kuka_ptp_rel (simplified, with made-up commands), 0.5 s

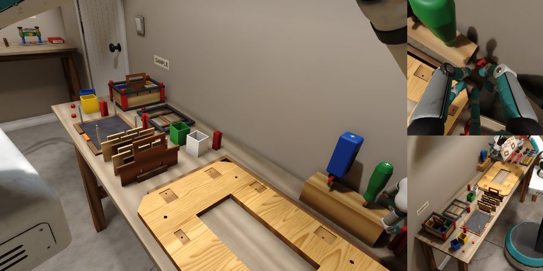R joints 43 55 74 28 32 53, 646 -452 116, 42 -5 -90, -43 -89 -15, 37, tips 0 -26 146, 25 -8 147, 15 21 147, -15 21 147, -25 -8 147. Torso joints 798. Base. Camera 118 -327 484, 68 54 -51, 65 -76 7

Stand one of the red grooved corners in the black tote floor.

PTP_REL {A1 -0.40, A2 4.66, A3 -7.73, A4 -2.50, A5 2.89, A6 3.70}
GRIP(36.3)
